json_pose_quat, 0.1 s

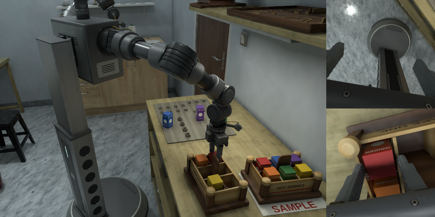R 204 -696 121, 0 0 -100, -49 -87 0, 53. L 339 190 416, 0 0 -100, 0 -100 0, 110. Base. Camera -519 -1152 770, 61 65 -46, 72 -69 -2
{"right": {"position": [0.204, -0.696, 0.121], "rotation": [0.000, -0.967, 0.254, 0.001], "gripper": 0.053}, "left": {"position": [0.339, 0.190, 0.416], "rotation": [0.001, -1.000, 0.001, 0.000], "gripper": 0.110}, "base": [0.000, 0.000, 0.000]}

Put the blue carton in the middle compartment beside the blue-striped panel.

{"right": {"position": [0.205, -0.694, 0.155], "rotation": [0.000, -0.967, 0.254, 0.000]}, "left": {"position": [0.338, 0.190, 0.417]}}
